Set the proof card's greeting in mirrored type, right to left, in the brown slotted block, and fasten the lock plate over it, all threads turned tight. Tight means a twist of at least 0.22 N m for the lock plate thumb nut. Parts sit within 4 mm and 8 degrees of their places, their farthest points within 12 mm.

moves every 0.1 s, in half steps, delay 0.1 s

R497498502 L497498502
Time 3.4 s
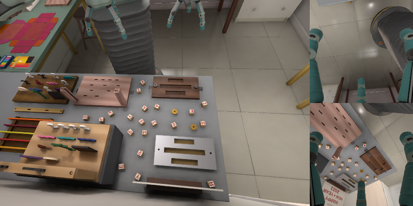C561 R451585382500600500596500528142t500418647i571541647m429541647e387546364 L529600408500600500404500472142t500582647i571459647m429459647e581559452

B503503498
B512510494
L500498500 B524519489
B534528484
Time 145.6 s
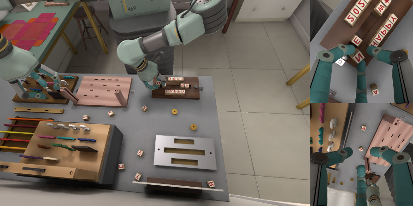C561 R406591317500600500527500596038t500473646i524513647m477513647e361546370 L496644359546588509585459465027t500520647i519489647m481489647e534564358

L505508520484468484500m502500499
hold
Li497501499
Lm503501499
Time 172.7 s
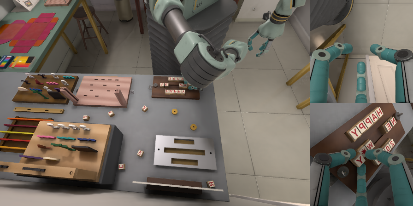C561 R533651359436577496472482594024t500479646i515508645m482511646e525575317 L618634392500600500591500542038t500527647i524487647m477486647e669567440

R491502493524500497500
R489502493524500497500t500502500
R486498496
R486498499509500499500
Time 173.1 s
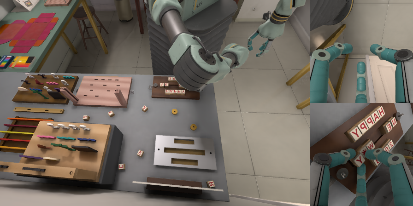C561 R531652358437577507472469591024t500479646i515508645m482511646e518575316 L618634392500600500591500542038t500527647i524487647m477486647e669567440

R488500503t500503499m502497499
R489502502500500500500
hold
hold
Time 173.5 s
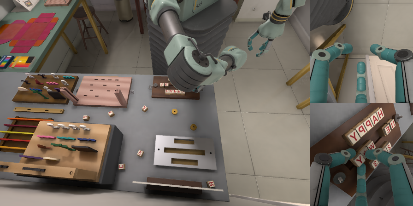C561 R530652358437577508472467590024t500480646i515508645m481511646e516576315 L618634392500600500591500542038t500527647i524487647m477486647e669567440

hold
Rt500501500m502498499
R497498502t500499500m501500500
R497496502t500498500i501501500m499501500
R497494502t500497500i503502500m497501500
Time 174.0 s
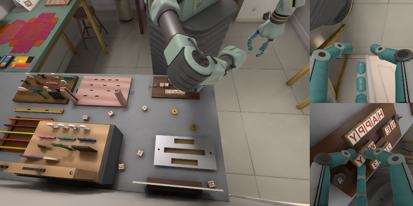C561 R529652358437577508471467590024t500479646i515508645m481512646e516576315 L618634392500600500591500542038t500527647i524487647m477486647e669567440

R497484502t500496500i504502500m496501500
R496476500i504502500m496501500
R496468493497504499500t500497500i505503501m498501500
R492468482493510500500t500500501i503502501m501500500
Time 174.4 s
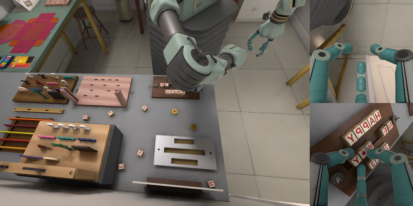C561 R529650358437577508472467590032t500475646i518510645m478513646e516574315 L618634392500600500591500542038t500527647i524487647m477486647e669567440

R480472454477528497500i502501501
R467480424463546496500
R457488403453560495500
R454494395450568494500
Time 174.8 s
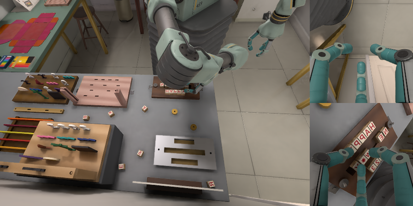C561 R526645350440579508486479597034t500475647i521512646m478513646e506569314 L618634392500600500591500542038t500527647i524487647m477486647e669567440

R454498395448570494500
R454498395449572493500
R454498395450572494500
R452498396452574493500
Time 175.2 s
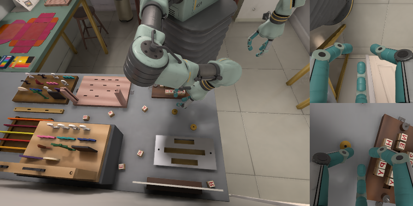C561 R516645328447585508536514592034t500475647i521512646m478513646e482565315 L618634392500600500591500542038t500527647i524487647m477486647e669567440

R447498399455574494500
R442498402456574493500
R437498405458574492500
R432498408458576492500
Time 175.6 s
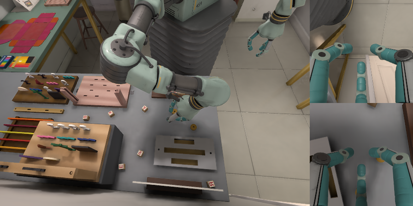C561 R506645308454589507575534557034t500475647i521512646m478513646e468566319 L618634392500600500591500542038t500527647i524487647m477486647e669567440

R426498414461578493500
R420496419463578492500
R416496424463578492500
R412498426465580493500
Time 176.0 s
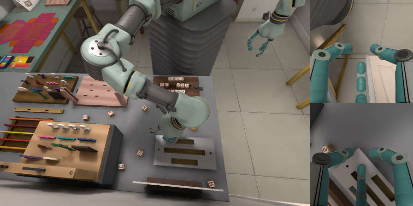C561 R494646294461592506592538511034t500475647i521512646m478513646e459568323 L618634392500600500591500542038t500527647i524487647m477486647e669567440

R411498427467580492500
R409498428469580490500
R410498430471582489500
R411500432473580490500
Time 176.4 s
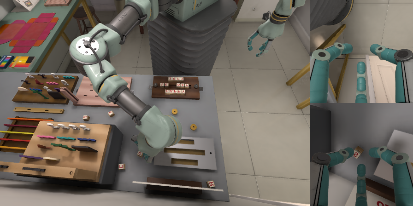C561 R475646278470595505582528449034t500475647i521512646m478513646e449571328 L618634392500600500591500542038t500527647i524487647m477486647e669567440

R419504437476574491500e502502496
R429508447480566493500e514506492
R454512465485550495500
R476516484489532497500
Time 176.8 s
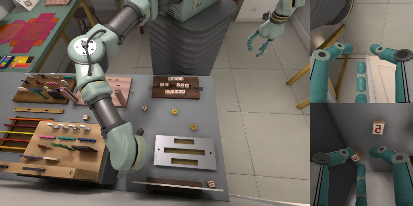C561 R460648266477597503549514414034t500475647i521512646m478513646e450572328 L618634392500600500591500542038t500527647i524487647m477486647e669567440

R494512497495514499500
R499504503497506499500
hold
R499496503
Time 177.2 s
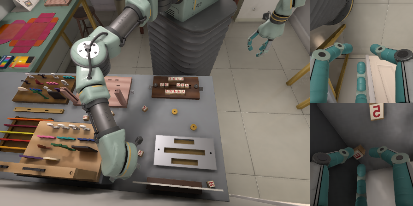C561 R459650265479598503540511409034t500475647i521512646m478513646e450573328 L618634392500600500591500542038t500527647i524487647m477486647e669567440

hold
R501498502
R502508503
R502520503
R502526503
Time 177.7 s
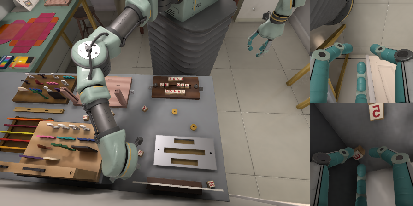C561 R459652264479598503540511409034t500475647i521512646m478513646e450573328 L618634392500600500591500542038t500527647i524487647m477486647e669567440

R502526503499498498500t500505500i498499501m503498501
R499514503t500506500i497498501m504498500
R498504504m504497500
Rt500501500m502499500
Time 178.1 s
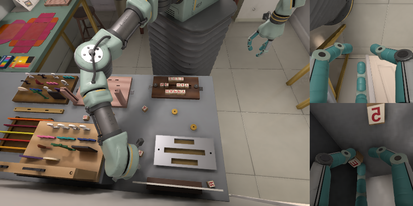C561 R459656264479598502541511409026t500481647i519511647m481511647e451575327 L618634392500600500591500542038t500527647i524487647m477486647e669567440

Rt500504498i495497498m506497498
Rt500505498i495497498
Rm505496498
R499492503m504496498
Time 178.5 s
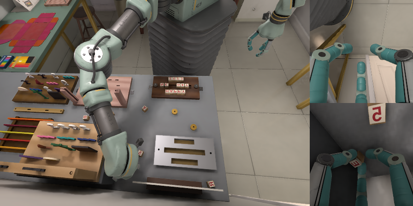C561 R459656264480598502541511409020t500483646i515508645m484511646e451575327 L618634392500600500591500542038t500527647i524487647m477486647e669567440

R499488503m504495498
R499474503i499500499
R502462503
R502456503
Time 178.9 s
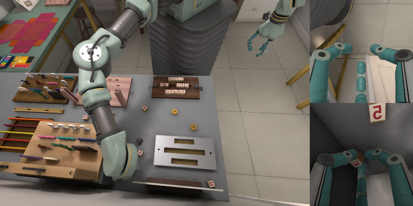C561 R458653264480598502541511409019t500482646i513508644m484511646e450574328 L618634392500600500591500542038t500527647i524487647m477486647e669567440

R500458504
R499472503
R499484503
hold
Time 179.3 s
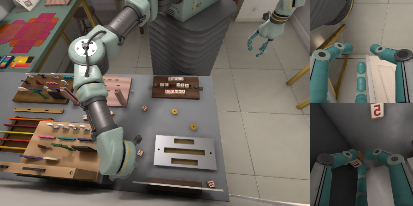C561 R458648264480598502541510409019t500482646i513508644m484511646e449572329 L618634392500600500591500542038t500527647i524487647m477486647e669567440

hold
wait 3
R503496505
hold
R500494504m503494498
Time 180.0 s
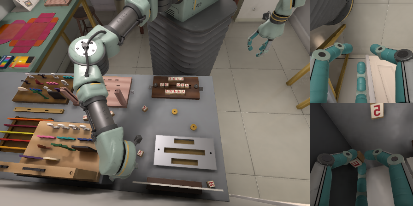C561 R459648265480598502541511409019t500482646i513508644m484511646e449572329 L618634392500600500591500542038t500527647i524487647m477486647e669567440

R499494503
hold
hold
R508490509503492501500
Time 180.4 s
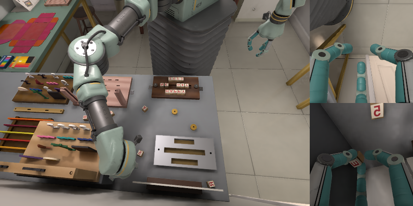C561 R459647265480598502541511409019t500482646i513508644m483510647e449572329 L618634392500600500591500542038t500527647i524487647m477486647e669567440

R517484518504480500500
R533482529511456496500
R544486539517432493500
R554488545520414491500
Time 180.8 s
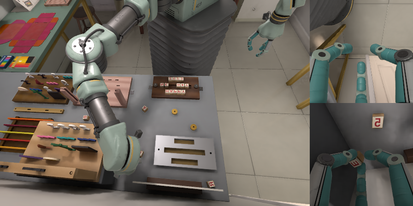C561 R464645269481598503562515423019t500482646i513508644m483510647e447571330 L618634392500600500591500542038t500527647i524487647m477486647e669567440

R556490548522406490500
R559492549521404488500
R559492549521404488500
R559492549520404486500
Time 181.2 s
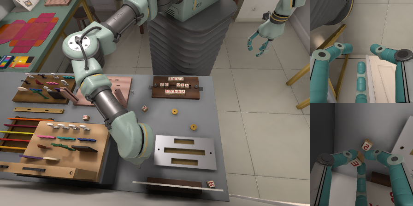C561 R475644277485599506596516476019t500482646i513508644m483510647e445570331 L618634392500600500591500542038t500527647i524487647m477486647e669567440

R559492549517402485500e502492496
R557494550516402484500e504492495
R557496550514402485500e508494493
R559498549514404485500e508500490
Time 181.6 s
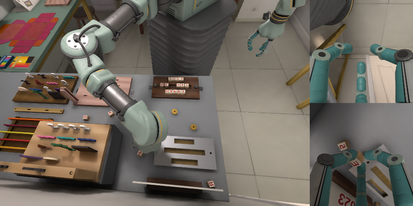C561 R485644285490599508595507531019t500482646i513508644m483510647e445569331 L618634392500600500591500542038t500527647i524487647m477486647e669567440

R559498549513404483500e510500489
R559498549512404481500e512500488
R559498549509402481500e513498487
R559500549509402481500e516500488
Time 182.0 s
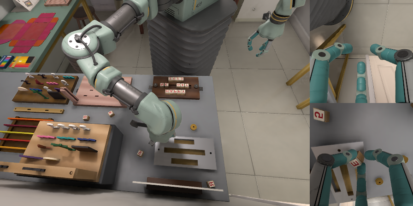C561 R498644294495599512551492586019t500482646i513508644m483510647e446569330 L618634392500600500591500542038t500527647i524487647m477486647e669567440

R557502550507402480500e517500485
R557504550507404480500e519500484
R557504550506404478500e521500485
R559506549505404476500e525502483
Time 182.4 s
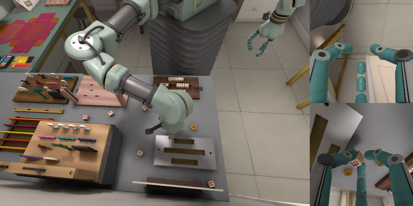C561 R509645303500599514489486598019t500482646i513508644m483510647e449569328 L618634392500600500591500542038t500527647i524487647m477486647e669567440

R558508547503404477500e525502483
R558508547502404476500e527502482
R558510547501404474500e529502483
R556512548498404473500
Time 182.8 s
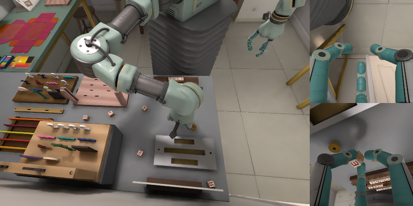C561 R520647312505598518432491573019t500482646i513508644m483510647e454569326 L618634392500600500591500542038t500527647i524487647m477486647e669567440

R555516546496406474500
R548520542497414476500
R538524533497424479500
R521524520497444483500
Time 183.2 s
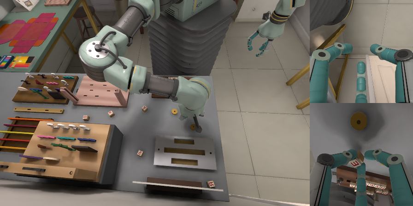C561 R529652319510597520403505524019t500482646i513508644m483510647e459571323 L618634392500600500591500542038t500527647i524487647m477486647e669567440

R509518511498464489500
R500510504499482494500
hold
hold
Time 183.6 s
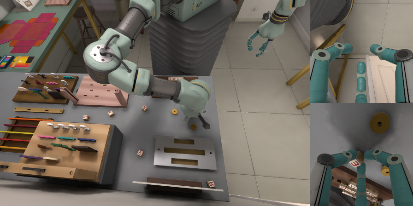C561 R531655320511597521401510507019t500482646i513508644m483510647e459572323 L618634392500600500591500542038t500527647i524487647m477486647e669567440

hold
R499502503502502499500
R499506503
R498508501503500501500
R499506503
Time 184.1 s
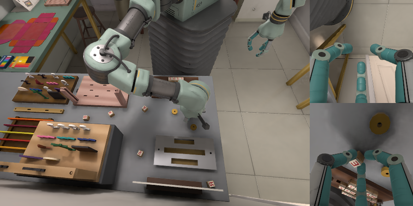C561 R530656320512597522401511508019t500482646i513508644m483510647e459573323 L618634392500600500591500542038t500527647i524487647m477486647e669567440

hold
hold
Rm504496498
hold
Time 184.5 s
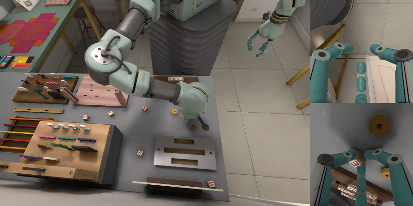C561 R530656320511597522401510507019t500482646i513508644m483510647e460573322 L618634392500600500591500542038t500527647i524487647m477486647e669567440

hold
R500498500t500502499m502498499
Rt500499500m500499500
R500496500t500498500i501501500m499500500
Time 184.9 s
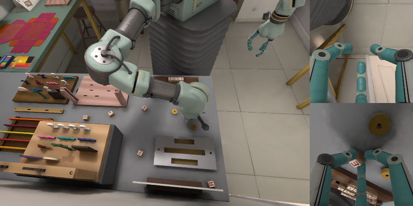C561 R530657320511597522401510507019t500482646i513508644m483510647e460573322 L618634392500600500591500542038t500527647i524487647m477486647e669567440

R498494501t500497500i503502500m497501500
R498484501t500496500i504502500m496502500
R499476503t500495500i505503501m496502500
R502466503501504502500i505503502
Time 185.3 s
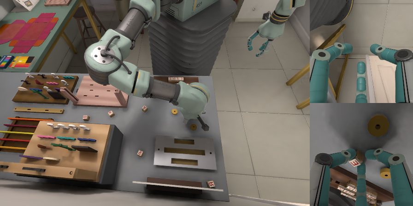C561 R530656320511597522401510507025t500479646i515509644m481511647e460573323 L618634392500600500591500542038t500527647i524487647m477486647e669567440

R502464503502512508500t500496500i506503502m497502500
R506468503504534526500t500497500
R509476504505556544500i504502501e567478472 Le498502501
R515480505501572557500
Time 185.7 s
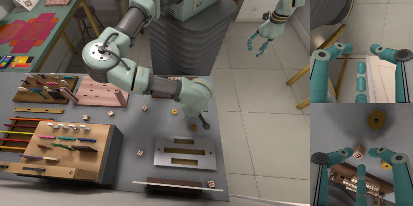C561 R530650320505597523402500521036t500473647i522513646m477513647e464569320 L618634392500600500591500542038t500527647i524487647m477486647e669567440

R517482506497578562500
R520484507492580565500
R518488508486580566500
R518494510479578566500
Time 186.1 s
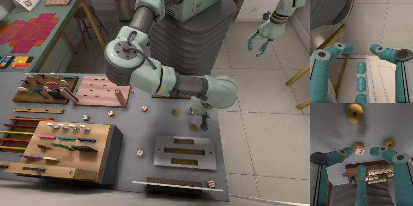C561 R533647320478594526432467565038t500473647i523513647m477514647e483566315 L618634392500600500591500542038t500527647i524487647m477486647e669567440

R513500511473574565500
R506508510473566560500
R501512509473558553500
R499510505477542539500
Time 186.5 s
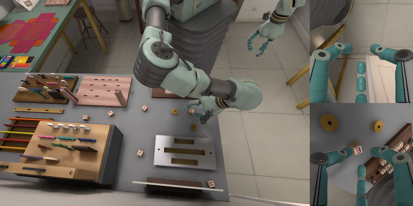C561 R534647322454584528484461591038t500473647i523514647m477514647e500567313 L618634392500600500591500542038t500527647i524487647m477486647e669567440

R498506504483526526500
hold
R498498501498504504500
R498498501
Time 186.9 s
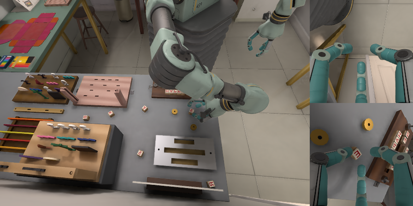C561 R534649322445579528505469595038t500473647i523514647m477514647e504569314 L618634392500600500591500542038t500527647i524487647m477486647e669567440

hold
R499498503
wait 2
R492508507
R487520510500498500500
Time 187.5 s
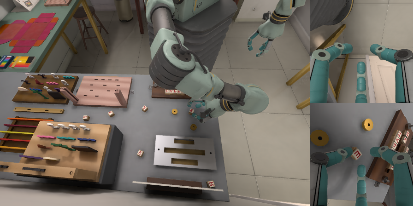C561 R534649322445579528505469595038t500473647i523514647m477514647e504569314 L618634392500600500591500542038t500527647i524487647m477486647e669567440

R486528511
R488526507500498500500t500504500i496498500m504497500
R493516504t500505500m505497500
R498506501t500505500i496497500
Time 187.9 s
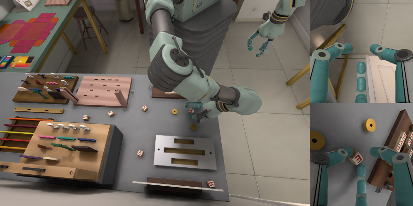C561 R532654324445579528504469595033t500476647i521512647m479512647e503572314 L618634392500600500591500542038t500527647i524487647m477486647e669567440

Rt500502499i498498499m503498499
Rt500504499i494497498m506497498
hold
R499496503m504497498
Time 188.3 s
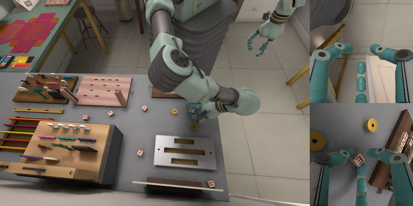C561 R532655323445579528504469595026t500478646i517510646m483511646e504572314 L618634392500600500591500542038t500527647i524487647m477486647e669567440

R501494502t500504498i498499499m503496498
R503488501t500504499
R508476498i499499500
R513464495m502495499
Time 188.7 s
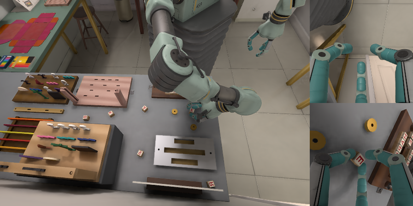C561 R532653323445579528504469595023t500479646i514508644m483511646e504571314 L618634392500600500591500542038t500527647i524487647m477486647e669567440

R516456495
R514458496
R511472498t500502499i501501501m502496499
R504486500i502501501m501497499
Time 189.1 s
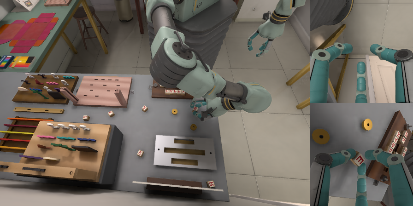C561 R535646322445579528504469595023t500479647i514508645m482511647e505567314 L618634392500600500591500542038t500527647i524487647m477486647e669567440

Rt500501499
Ri502501500m501498499
hold
Rt500503499i499500500m503497499
Rt500504499i498499499m504496498
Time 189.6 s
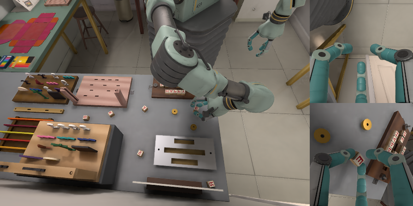C561 R535646322445579528504469595025t500479646i516509645m482511647e506566314 L618634392500600500591500542038t500527647i524487647m477486647e669567440

R498498501
R497500502m504496498
hold
hold
hold
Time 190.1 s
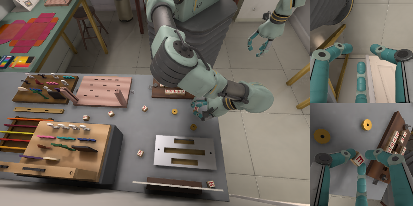C561 R535646322445579528504469595023t500479646i514508645m483511646e505567314 L618634392500600500591500542038t500527647i524487647m477486647e669567440

R501490513500498500500
R501484530502494499500
R502482562505484497500m503496499
R501486592510476497500
